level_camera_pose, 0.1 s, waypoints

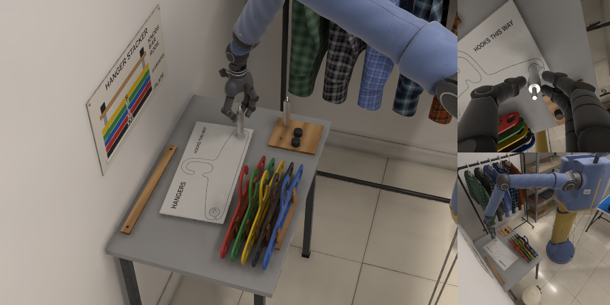R -15 1609 1805, 0 100 0, 74 0 67, 28, tips 0 -26 177, 15 25 178, -15 25 178. Base. Camera 2504, -2 71 71, 100 3 0
R496902701500600500574500567028t500500500i500500500m500500500 B500500500

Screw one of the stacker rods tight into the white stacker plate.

R497902701501600500499500600028
